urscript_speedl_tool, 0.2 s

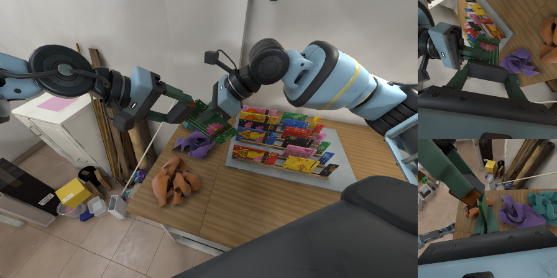R -24 274 331, -67 74 4, 6 0 100, 3. L -78 233 318, 70 60 39, -67 75 4, 74. Base. Camera 507, 0 73 68, 100 0 0

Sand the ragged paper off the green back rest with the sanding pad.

speedl(in_tool([0.000, 0.000, 0.000, 0.00, 0.00, 0.00]), a=5) # right
rq_move(254) # right
speedl(in_tool([-0.003, -0.169, 0.004, 0.00, 0.00, 0.00]), a=5) # left
rq_move(107) # left
set_base([0.000, 0.000, 0.00])
